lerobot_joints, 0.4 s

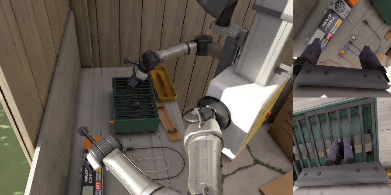R joints 77 24 -88 98 -117 59 29, 561 18 142, 34 41 -85, 77 -64 0, 12. L joints 64 129 -74 137 -70 50 -6, 239 482 249, 40 -23 -89, -20 -97 16, 94. Torso joints 323. Base. Camera -161 768 965, 47 -58 -66, -74 -67 6
{"right_j1.pos": 77.5, "right_j2.pos": 23.9, "right_j3.pos": -88.5, "right_j4.pos": 98.5, "right_j5.pos": -116.7, "right_j6.pos": 59.4, "right_j7.pos": 29.0, "right_grip.pos": 13, "left_j1.pos": 64.0, "left_j2.pos": 128.9, "left_j3.pos": -74.0, "left_j4.pos": 137.3, "left_j5.pos": -70.4, "left_j6.pos": 49.7, "left_j7.pos": -5.6, "left_grip.pos": 100, "t1.pos": 323.5, "forward.pos": 0.0, "left.pos": 0.0, "turn_left.pos": 0.0}

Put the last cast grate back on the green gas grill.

{"right_j1.pos": 76.9, "right_j2.pos": 23.9, "right_j3.pos": -88.7, "right_j4.pos": 98.1, "right_j5.pos": -117.2, "right_j6.pos": 58.9, "right_j7.pos": 28.8, "right_grip.pos": 0, "left_j1.pos": 63.9, "left_j2.pos": 128.8, "left_j3.pos": -74.0, "left_j4.pos": 137.3, "left_j5.pos": -70.5, "left_j6.pos": 49.7, "left_j7.pos": -5.5, "left_grip.pos": 100, "t1.pos": 323.7, "forward.pos": 0.0, "left.pos": 0.0, "turn_left.pos": 0.0}
